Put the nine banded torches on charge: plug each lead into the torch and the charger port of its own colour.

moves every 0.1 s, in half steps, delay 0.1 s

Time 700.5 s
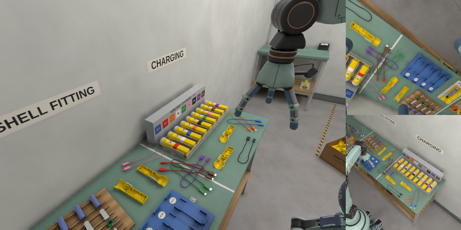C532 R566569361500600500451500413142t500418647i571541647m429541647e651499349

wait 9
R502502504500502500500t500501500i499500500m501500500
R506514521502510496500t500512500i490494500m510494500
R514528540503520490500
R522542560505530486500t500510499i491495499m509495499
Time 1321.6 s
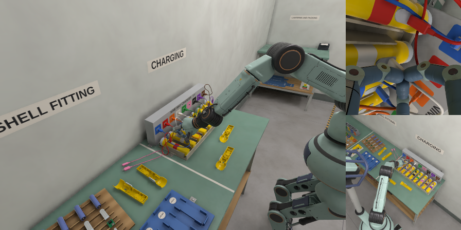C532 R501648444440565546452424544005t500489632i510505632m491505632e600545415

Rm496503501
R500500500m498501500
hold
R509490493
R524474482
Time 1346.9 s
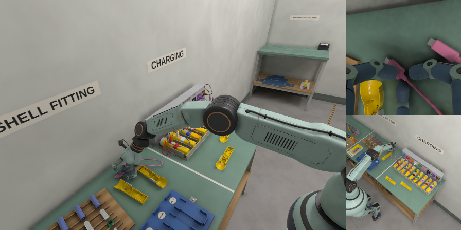C532 R435666389449584479577555532018t500483633i515508632m485508632e535574367

Rt500505500i496498500m504499500
Rt500504500i495498500m505498500
Rt500505500i495498500m505498500
Rt500505500i495498500m505498500
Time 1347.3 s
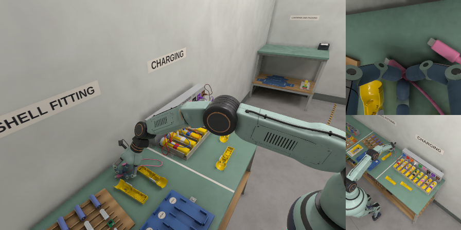C532 R435666389449584479577555532008t500489633i511506633m489505633e535574367

Rt500500499i498499498m502500498
Rt500503498i494497496m506498496
Rt500504497i493496495m507497495
Rm507497496
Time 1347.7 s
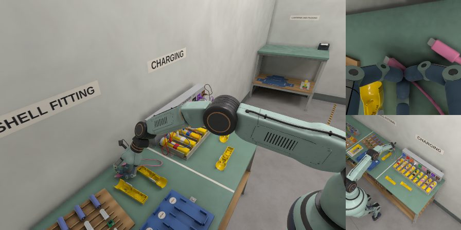C532 R435666389449583479577555532004t500491632i509505633m490505633e535574367

Rt500504498i492496495m507497496
Rt500504498i492496494m507497495
Rm508496495
hold
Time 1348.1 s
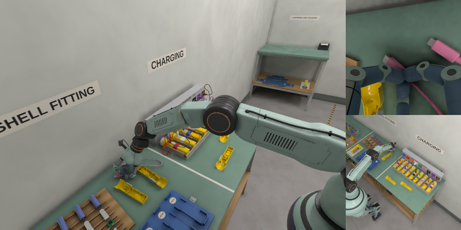C532 R435666389449584479577555532001t500493631i508504633m491504633e535574367

hold
R500496500t500505497i489495492m510495492
R498490500t500506497m511495492
R498482500t500506496i488494490m511494491
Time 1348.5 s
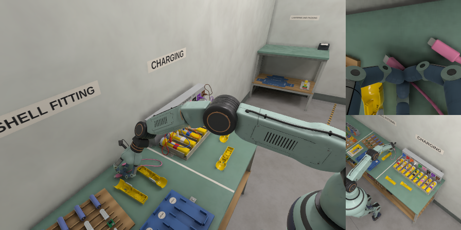C532 R435665389449584479577555532000t500494631i508504633m492504633e535573366

R500478498t500507496i487494490m512494491
R502474500t500507495i487493489m513493490
R500472500t500508495i486493489m514493489
R500474500
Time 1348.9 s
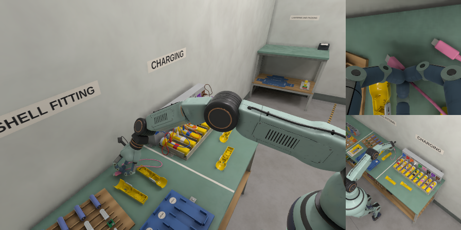C532 R435660389449583479577555532000t500494631i508504633m492504633e536569366

R500480500t500508494i485492488
R500488500
hold
hold
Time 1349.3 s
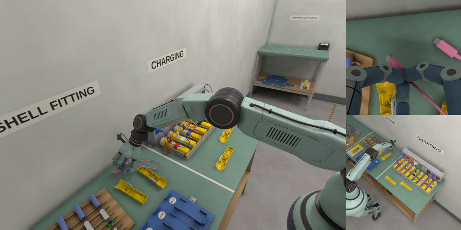C532 R435657388449583479577555532000t500494631i508504633m492504633e537567366

R500500500
hold
R500498500
R504482500
R512462501
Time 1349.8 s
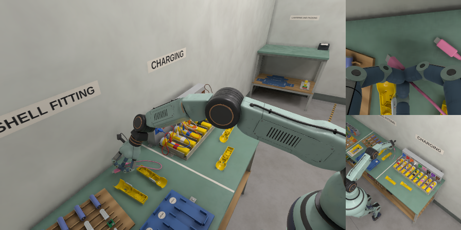C532 R435657388449583479577555532000t500494631i508504633m492504633e537567366

R518438502
R522420502
R526408502
R530404503
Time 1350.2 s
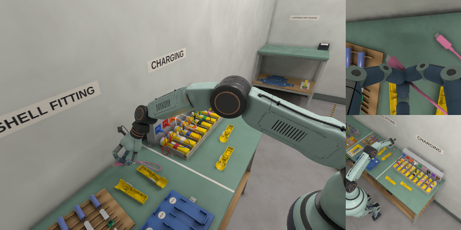C532 R438644389449583479577555532000t500494631i508504633m492504633e540556365

R528400503
R526398504
R526400504
R526400504
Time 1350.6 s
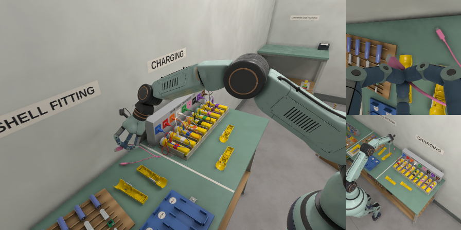C532 R444622390449583479577555532000t500494631i508504633m492504633e548540363

R524396506
R524396506
R522400506
R521398508
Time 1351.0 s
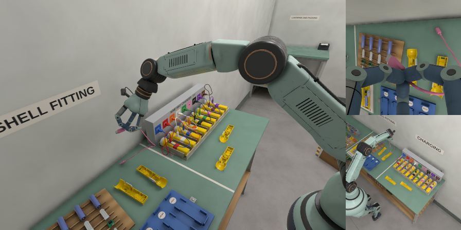C532 R450599391449583479577555532000t500494631i508504633m492504633e555530361

R521398508
R521396508
R524400506
R528402503
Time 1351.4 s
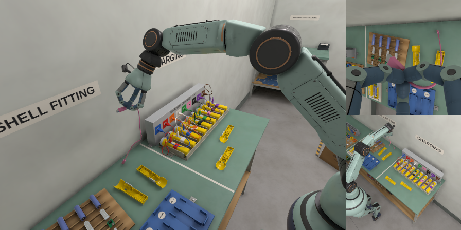C532 R455577392449583479577555532000t500494631i508504633m492504633e560524359

R543410494
R558418485500500502500
R573434475
R584454466
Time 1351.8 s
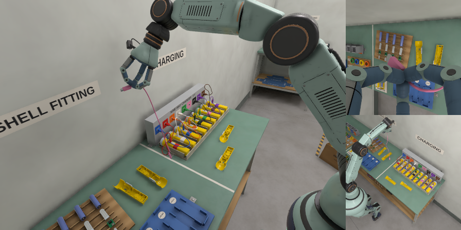C532 R466554391448583479577556532000t500494631i508504633m492504633e572513354

R590466460
R592476459
R588480460
R580482463
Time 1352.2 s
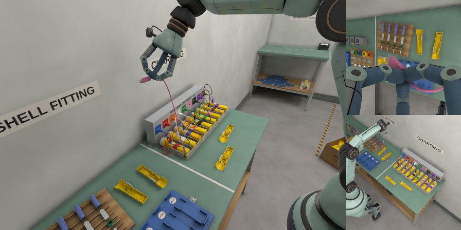C532 R483548383448583479576556532000t500494631i508504633m492504633e586503345

R565484470
R553488475
R538492484
R525494488
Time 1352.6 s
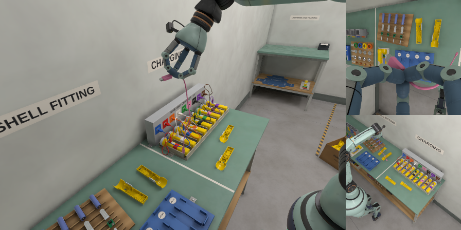C532 R499545376448583479576556532000t500494631i508504633m492504633e600498336

R513496493
hold
hold
hold
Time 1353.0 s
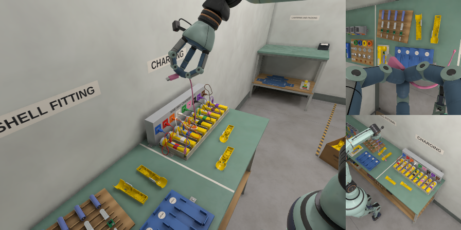C532 R502544375448583479577556532000t500494631i508504633m492504633e603497334

hold
hold
hold
hold
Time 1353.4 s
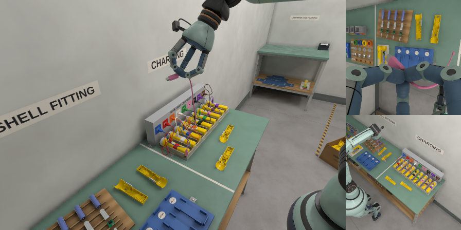C532 R502544375448583479577556532000t500494631i508504633m492504633e603497334

hold
hold
hold
hold
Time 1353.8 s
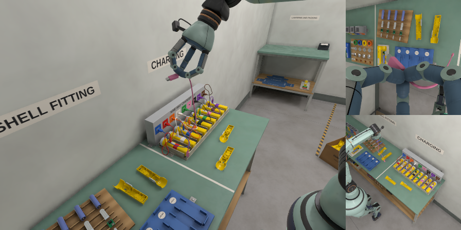C532 R502544375448583479577556532000t500494631i508504633m492504633e603497334

hold
hold
hold
hold
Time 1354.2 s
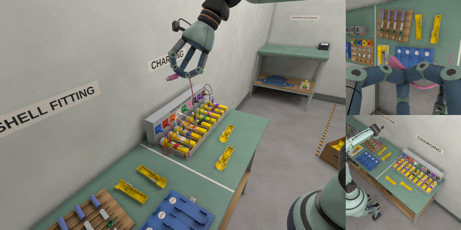C532 R502544375448583479577556532000t500494631i508504633m492504633e603497334

hold
hold
hold
hold
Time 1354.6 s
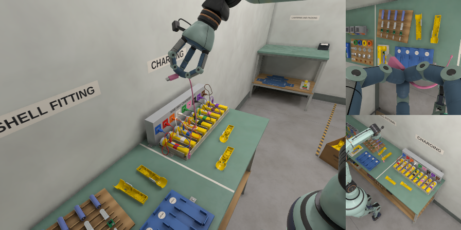C532 R502544375448583479577556532000t500494631i508504633m492504633e603497334

hold
hold
hold
hold
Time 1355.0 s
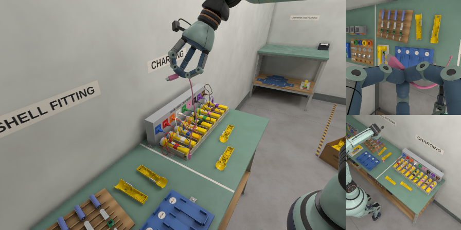C532 R502544375448583479577556532000t500494631i508504633m492504633e603497334

hold
hold
hold
hold
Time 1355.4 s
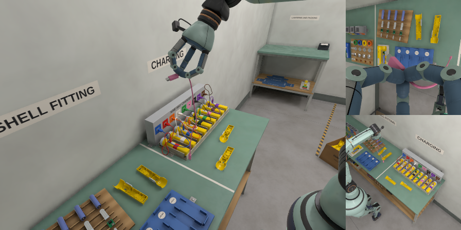C532 R502544375448583479577556532000t500494631i508504633m492504633e603497334

hold
hold
hold
hold
hold
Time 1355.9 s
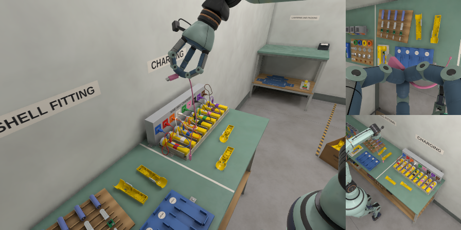C532 R502544375448583479577556532000t500494631i508504633m492504633e603497334

hold
hold
hold
hold
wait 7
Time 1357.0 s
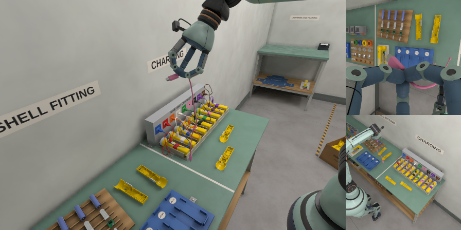C532 R502544375448583479577556532000t500494631i508504633m492504633e603497334

hold
hold
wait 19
B500499500
B500497500
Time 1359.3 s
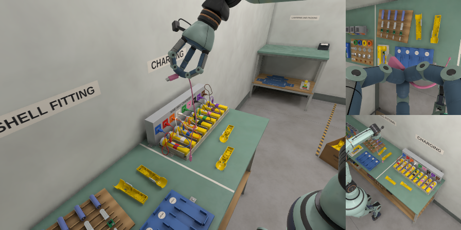C532 R502544375448583479577556532000t500494631i508504633m492504633e603497334

B500494500
B500492500
B500490500
B499487500
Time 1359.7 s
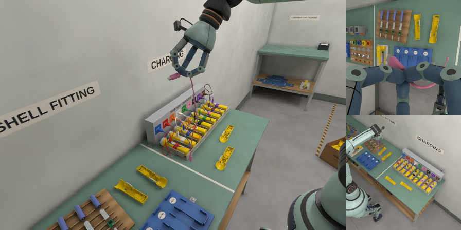C532 R504544377448583479577556532000t500494631i508504633m492504633e604497336

B499485500
B499484500
B500482500
B500480500
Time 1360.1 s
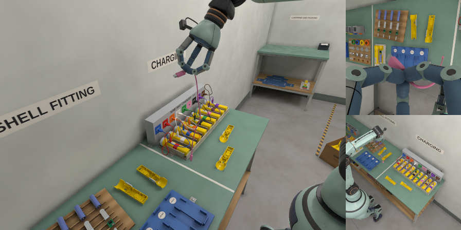C532 R509544383448583479577556532000t500494631i508504633m492504633e609497342

B499478500
B499476500
B499474500
B499472500
